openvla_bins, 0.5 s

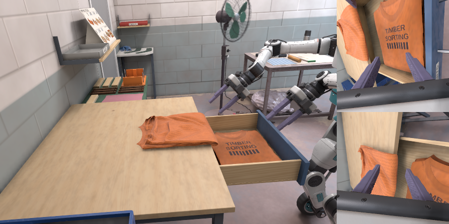R 245 -31 1195, -71 67 22, 70 64 30, 70. L 469 46 1030, -66 68 33, 75 58 32, 70. Base. Camera 694, -5 -90 -43

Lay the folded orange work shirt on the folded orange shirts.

123 147 134 133 122 143 139 42 146 110 140 130 151 139 128 128 128
